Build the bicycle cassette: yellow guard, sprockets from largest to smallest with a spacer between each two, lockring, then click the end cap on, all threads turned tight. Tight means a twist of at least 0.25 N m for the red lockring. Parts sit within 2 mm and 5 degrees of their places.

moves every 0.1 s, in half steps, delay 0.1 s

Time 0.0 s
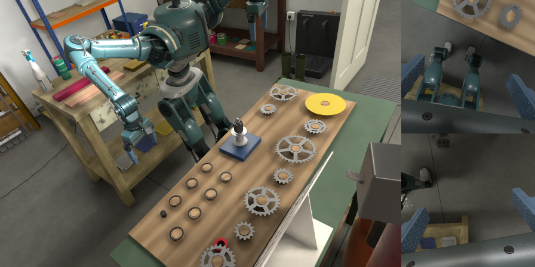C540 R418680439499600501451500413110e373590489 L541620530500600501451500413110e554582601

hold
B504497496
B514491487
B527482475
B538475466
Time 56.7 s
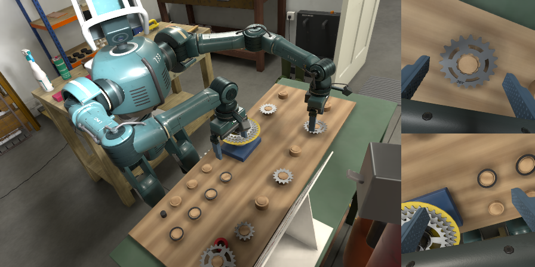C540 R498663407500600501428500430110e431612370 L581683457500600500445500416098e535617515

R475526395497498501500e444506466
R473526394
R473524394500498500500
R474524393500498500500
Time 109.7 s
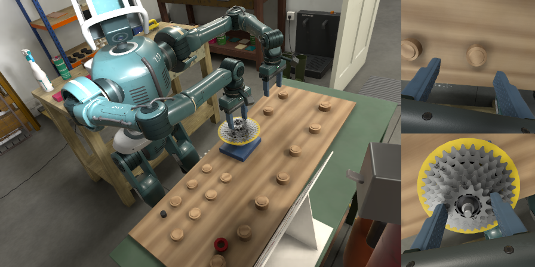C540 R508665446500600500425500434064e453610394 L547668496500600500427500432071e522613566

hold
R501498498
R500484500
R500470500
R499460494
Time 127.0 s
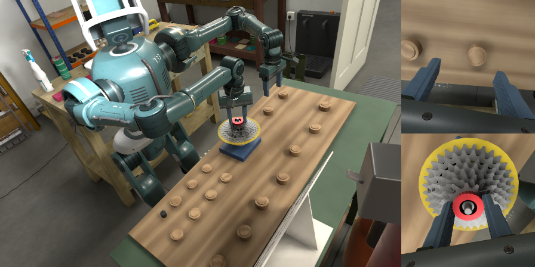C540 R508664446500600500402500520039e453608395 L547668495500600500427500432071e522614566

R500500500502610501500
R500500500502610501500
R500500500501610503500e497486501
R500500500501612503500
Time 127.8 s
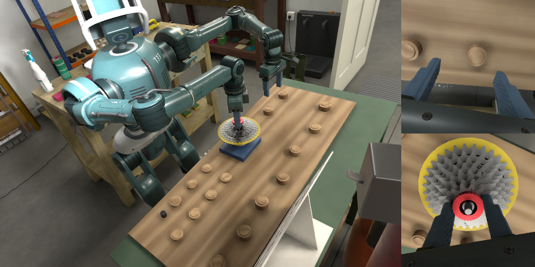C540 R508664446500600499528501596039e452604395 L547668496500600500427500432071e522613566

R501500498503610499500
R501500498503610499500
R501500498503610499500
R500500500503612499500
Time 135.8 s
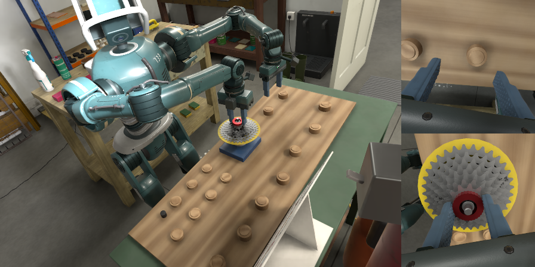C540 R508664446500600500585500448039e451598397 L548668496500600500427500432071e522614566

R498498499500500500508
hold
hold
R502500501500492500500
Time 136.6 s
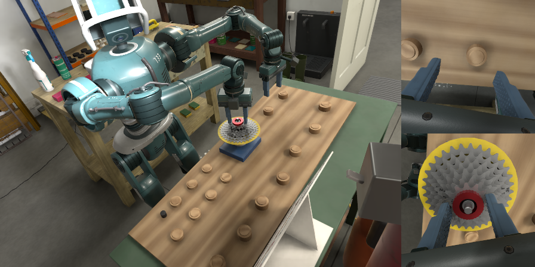C540 R508664445500600500600500496047e452600396 L547668495500600500427500432071e522614566

R500498500498396499500
R500500500500396500500
R500502500500396500500
R501500498499394497500
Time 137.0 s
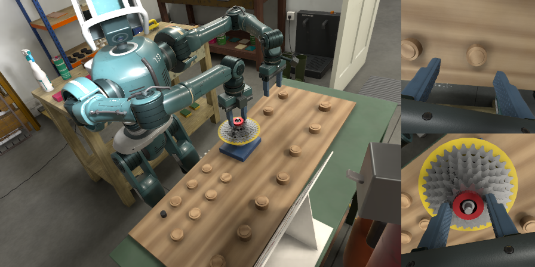C540 R508664445499600500574501568047e452603395 L547668495500600500427500432071e522614566

R500500500499394497500
R500500500498396499500
R500500500500396500500
R500500500500396500500
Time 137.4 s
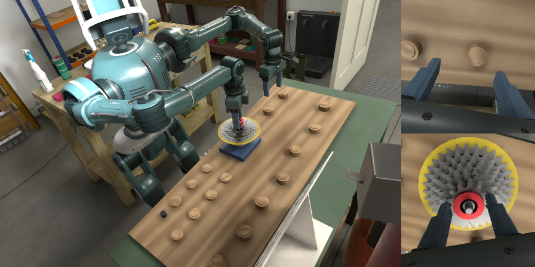C540 R508664445500600500504500600047e452605395 L547668496500600500427500432071e522614566

R500500500498396499500
R500500500498396499500
R500500500500396500500
R500500500500396500500
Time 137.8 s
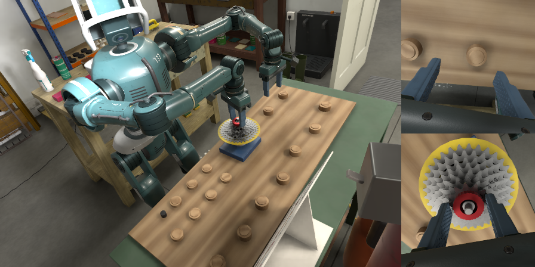C540 R508664445500600500433500574047e452607395 L547668496500600500427500432071e522614566

R500500500501394498500
R500500500501394498500
R500500500498396499500
R500500500498396499500
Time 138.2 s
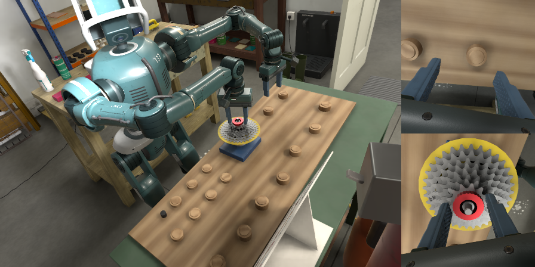C540 R508664445500600500400500504047e452609394 L547668495500600500427500432071e522614566

R500500500498396499500
R500500500500396500500
R500500500500394500500
R500500500500396500500
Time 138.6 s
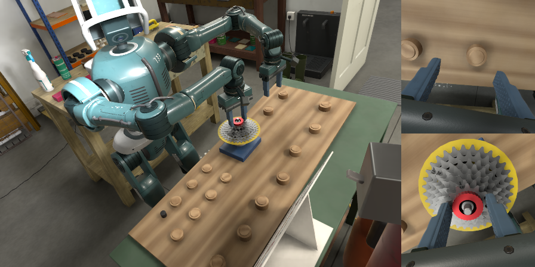C540 R508663445500600500427500432047e453610394 L547668495500600500427500432071e522614566

R500500500498396499500
R500500500498396499500
R500500500498396499500
R500500500500402500500
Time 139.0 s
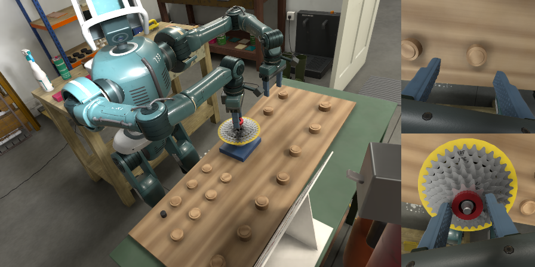C540 R508664445500600499495499400047e453611394 L547668495500600500427500432071e522614566

R500500500500438500500
hold
hold
R500500500500500500484
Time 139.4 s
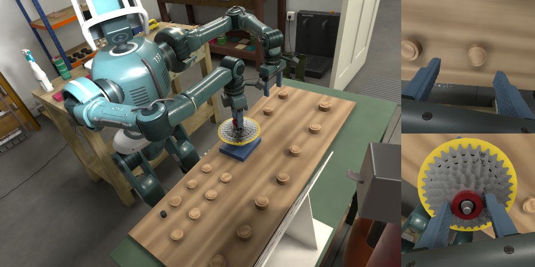C540 R508664445500600500523500403047e453611394 L547668495500600500427500432071e522614566

hold
hold
hold
R501500498500508500500
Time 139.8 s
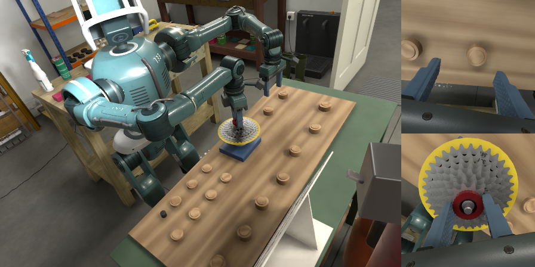C540 R508664446500600500523500403039e453611394 L547668496500600500427500432071e522614566

R501500498500544500500
R501500498500584500500
R501500498500602500500
R501500498502606501500
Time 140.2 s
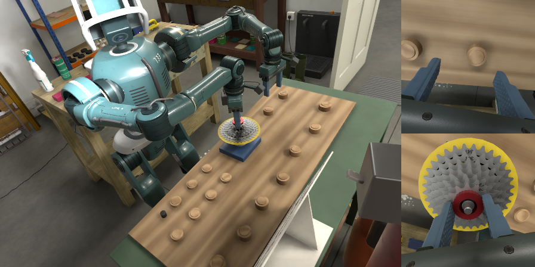C540 R508664446500600500463500407039e453611394 L547668496500600500427500432071e522614566

R501500498502606501500
R501500498502606501500
R501500498500606500500
R501500498500606500500
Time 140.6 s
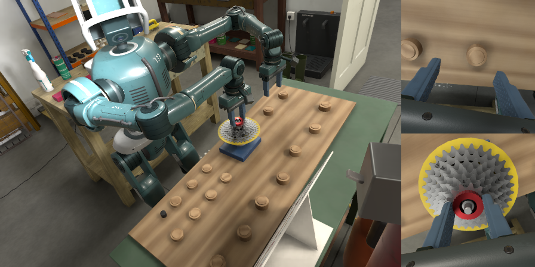C540 R508664446500600500412500452039e453610395 L547668496500600500427500432071e522614566

R499500497500606500500
R499500497500606500500
R499500497502606501500
R499500497502598501500
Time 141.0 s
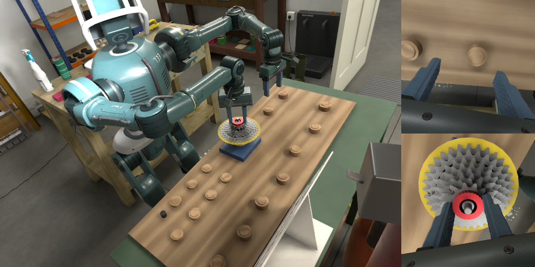C540 R508664446500600500407500537039e452609394 L547668496500600500427500432071e522614566

R499500497499562502500
R499500497499522502500
hold
hold
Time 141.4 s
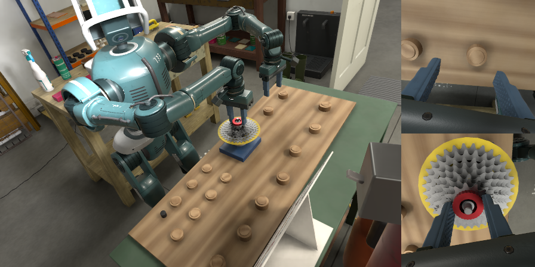C540 R508664446500600500415500553039e452608394 L547668496500600500427500432071e522614566

hold
R499500497500500500526
hold
hold
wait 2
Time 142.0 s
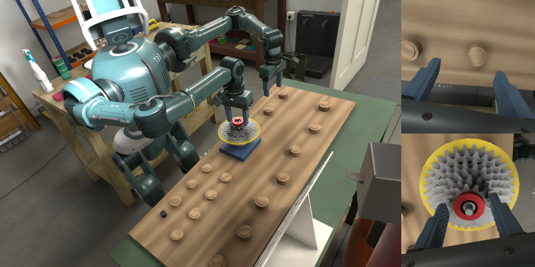C540 R508664445500600500416500554063e452608394 L547668495500600500427500432071e522614566

hold
R501500503
R501502503500498500500
R499506502
R499508502
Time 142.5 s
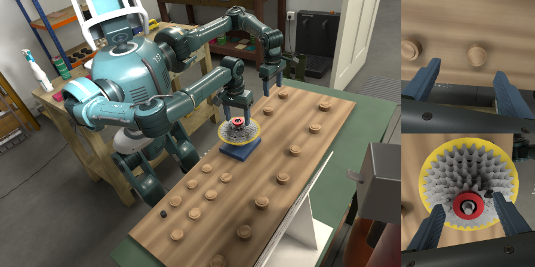C540 R508664446500600500415500553065e452609394 L547668496500600500427500432071e522614566

R500506500
hold
hold
R500500500500500500485
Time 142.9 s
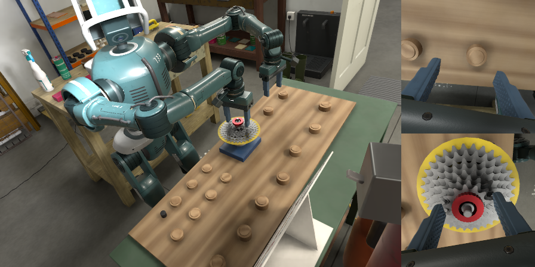C540 R508665446500600500415500553065e453609394 L547668495500600500427500432071e522614566

hold
hold
hold
hold
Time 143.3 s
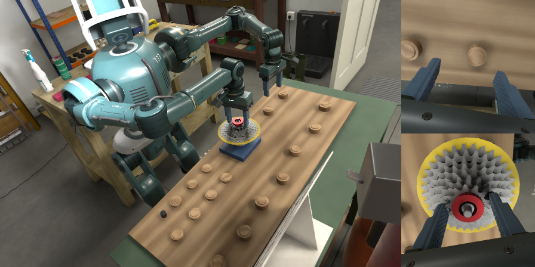C540 R508665446500600500415500553056e453609394 L547668495500600500427500432071e522614566

R500500500500496500500
R500500500500492500490
R500500500500492500500
R500500500500494500500
hold
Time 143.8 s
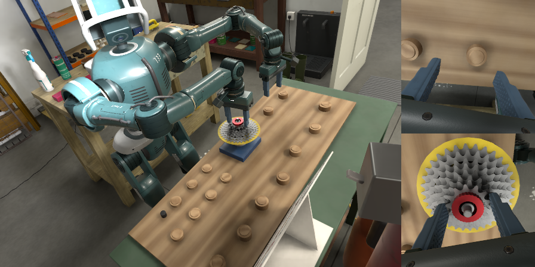C540 R508665446500600500413500549056e453609394 L547668495500600500427500432071e522614566

R500500500500498500510
R500500500500500500508
hold
hold
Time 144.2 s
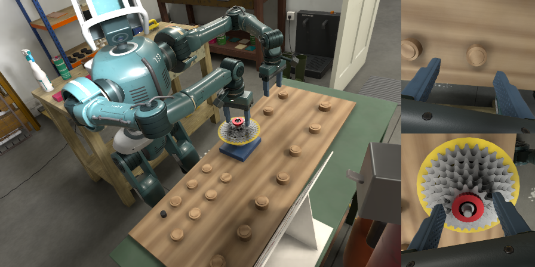C540 R508665446500600500412500548064e453609394 L547668495500600500427500432071e522614566

R500498500
R500494500
R501490498500500500467
hold
hold
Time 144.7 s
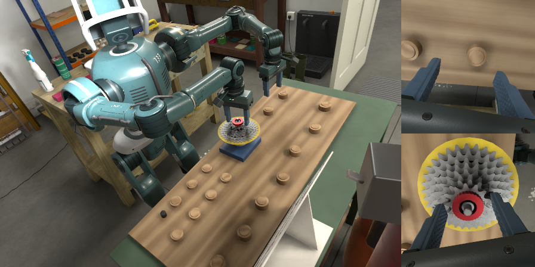C540 R508664446500600500412500548050e452608394 L547668495500600500427500432071e522614566

hold
hold
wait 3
R501500498500504500500
R501500498500532500500e501490503
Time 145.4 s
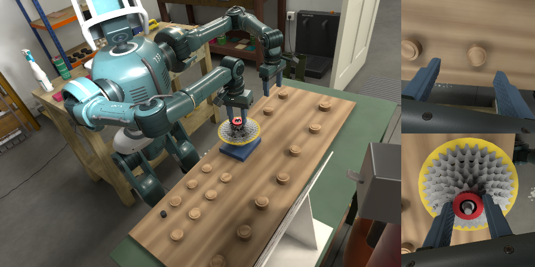C540 R508664446500600500412500548039e452608394 L547668496500600500427500432071e522614566

R501500498500560500500
R501500498502574501500
R501500498502576501500
R501500498502576501500
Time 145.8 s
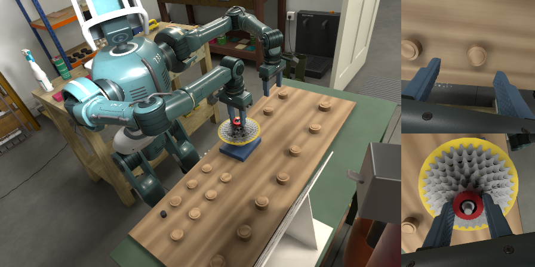C540 R508664446500600500441500581039e452606395 L547668496500600500427500432071e522614566

R501500498501576503500
R501500498502564501500
R501500498502550501500
R501500498502542501500
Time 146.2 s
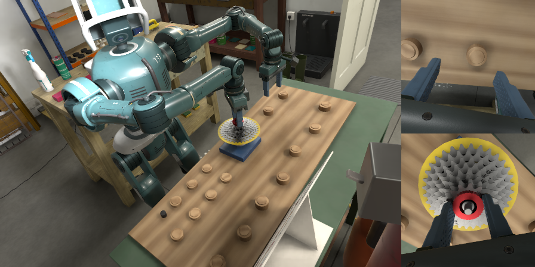C540 R508664446500600499486501599039e452605395 L547668496500600500427500432071e522614566

R501500498502540501500
R501500498502542501500
R501500498503542499500
R501500498503542499500
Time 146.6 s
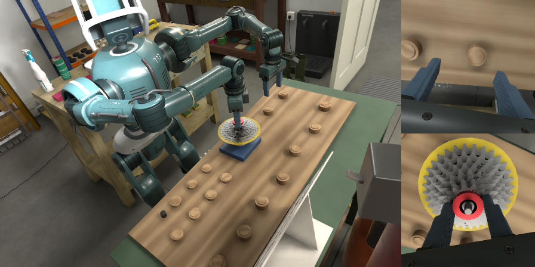C540 R508664446500600499515501599039e452605395 L547668496500600500427500432071e522614566

R501500498502542501500
R501500498502542501500
R501500498501542498500
R501500498501542498500
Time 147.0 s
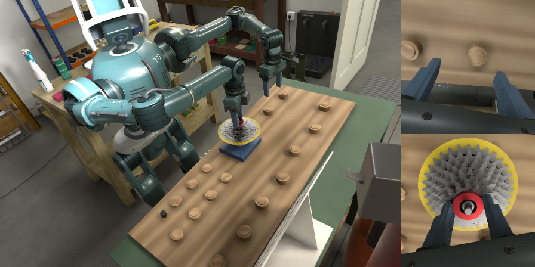C540 R508664446499600500543501590039e452604395 L547668496500600500427500432071e522614566

R501500498500542500500
R501500498502542501490
R501500498502542501500
R501500498500542500500
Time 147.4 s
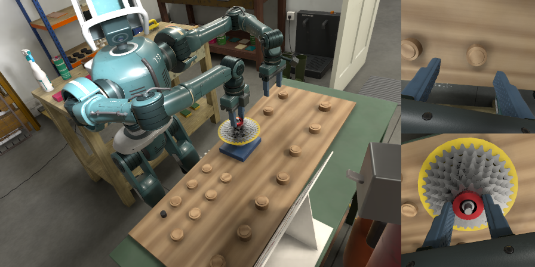C540 R508664446499600500568501573039e452603395 L547668496500600500427500432071e522614566

R500500500500542500500
R500500500500542500500
R500500500500542500500
R500500500500542500500
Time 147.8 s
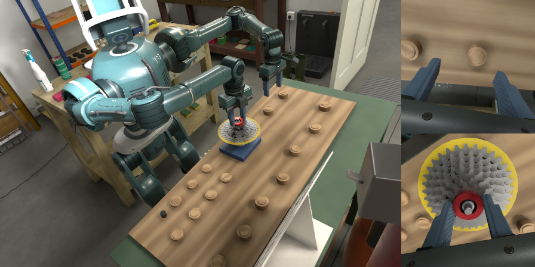C540 R508664446500600500586500550039e452602396 L547668495500600500427500432071e522614566

R500500500500542500500
R500500500500542500500
R500500500500542500500
R500500500500542500500
